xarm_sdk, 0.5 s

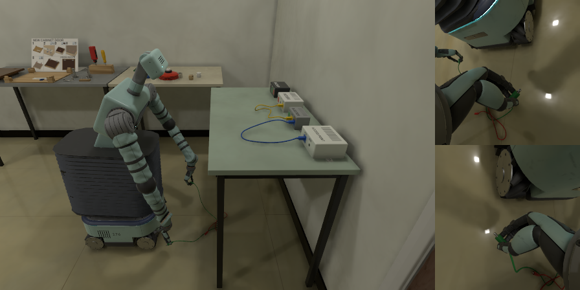R 315 -224 113, 38 -39 -84, -48 69 -54, 8, tips 12 29 104, 20 50 106, 5 48 105. L 406 227 204, 29 25 -92, 53 76 37, 7, tips 13 -27 105, 20 -47 105, 5 -46 105. Base. Camera 597 -1208 1343, 0 87 -50, 100 0 0
right.set_servo_cartesian([315.0, -224.1, 112.7, -147.5, 4.2, -142.6])
right.set_gripper_position(81)
right.move_thumb(12.4, 28.7, 104.5)
right.move_index(20.2, 49.5, 105.5)
right.move_middle(5.5, 48.4, 105.3)
left.set_servo_cartesian([406.1, 227.4, 204.0, 157.9, 4.8, 143.0])
left.set_gripper_position(79)
left.move_thumb(12.8, -26.5, 105.0)
left.move_index(19.8, -47.2, 104.9)
left.move_middle(5.1, -45.9, 104.8)
base.move(0.0, 0.0, 0.0)

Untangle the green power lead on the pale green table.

right.set_servo_cartesian([315.2, -224.2, 112.8, -147.4, 4.2, -142.6])
right.set_gripper_position(0)
right.move_thumb(12.8, 39.8, 101.1)
right.move_index(19.3, 44.5, 103.8)
right.move_middle(5.2, 41.5, 102.3)
left.set_servo_cartesian([426.6, 194.4, 203.9, 157.9, 4.8, 143.0])
left.set_gripper_position(0)
left.move_thumb(12.9, -39.5, 101.2)
left.move_index(18.6, -42.8, 103.4)
left.move_middle(4.6, -38.2, 100.9)
base.move(-18.5, 31.2, 0.0)
